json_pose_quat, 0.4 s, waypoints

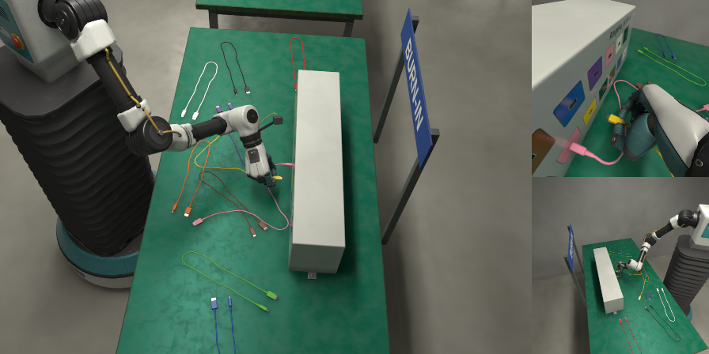R 218 -653 44, 27 -39 -88, -82 -57 0, 2, tips 18 33 107, 19 55 109, 7 46 62, -10 43 56, -22 42 51. Base. Camera -531 -1156 1344, 47 34 -82, 62 -79 3
{"arm": {"position": [0.218, -0.653, 0.044], "rotation": [0.113, 0.859, -0.451, 0.214], "gripper": 0.002, "thumb": [0.018, 0.033, 0.107], "index": [0.019, 0.055, 0.109], "middle": [0.007, 0.046, 0.062], "ring": [-0.010, 0.043, 0.056], "little": [-0.022, 0.042, 0.051]}, "base": [0.000, 0.000, 0.000]}

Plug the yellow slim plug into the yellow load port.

{"arm": {"position": [0.218, -0.655, 0.040], "rotation": [0.114, 0.860, -0.449, 0.215], "gripper": 0.000, "thumb": [0.018, 0.040, 0.102], "index": [0.022, 0.042, 0.101], "ring": [-0.010, 0.043, 0.055], "little": [-0.022, 0.041, 0.051]}}
